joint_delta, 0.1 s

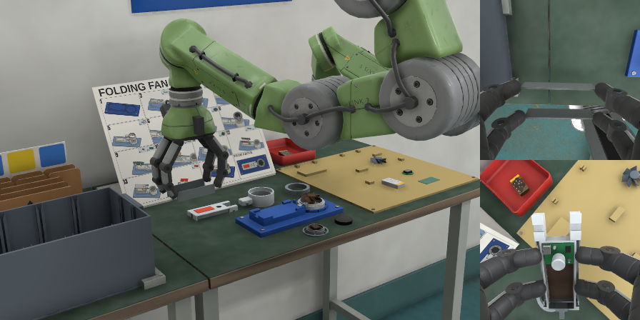R joints -3 -21 62 73 122 112 -66, 541 -265 915, 36 -35 -87, -86 -49 -16, 29, tips 18 -23 130, 18 21 130, -18 22 130, -18 -22 130. L joints 2 -26 88 48 124 143 -160, 471 209 930, 0 0 -100, -21 -98 0, 75, tips 18 43 146, 18 -48 146, -18 -46 146, -18 46 146. Torso joints 720. Base. Camera -369 913 1327, 68 -67 -31, -71 -70 -3

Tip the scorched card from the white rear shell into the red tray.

R550570440462564359463485t500502499i500496498m500495498r500506498 L500502499498500500500485t500496500i500505500m500504500r500497500 B500500500
